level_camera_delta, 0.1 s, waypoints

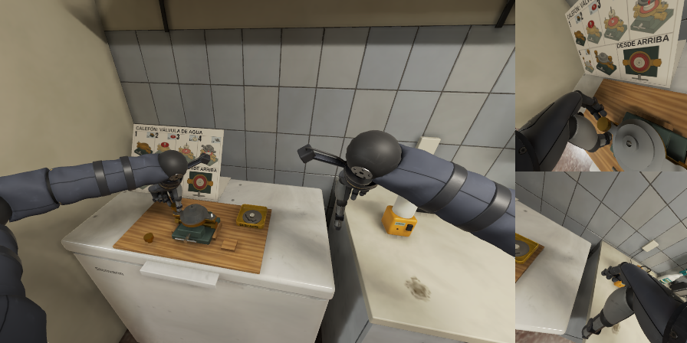R 202 333 379, 0 100 0, 40 0 91, 96, tips 15 -12 123, 21 106 124, 4 106 125, -13 107 122, -28 104 102. L -269 439 515, 1 100 0, 71 -1 -70, 30, tips 15 -24 125, 23 -69 126, 7 -69 126, -10 -40 66, -21 -40 59. Base. Camera 554, 0 52 86, 100 0 0

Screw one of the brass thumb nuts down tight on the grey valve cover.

R500500500500500500500 L499498501500443501501t500500500i501500500m500500500r500500500l500500499 B500500500
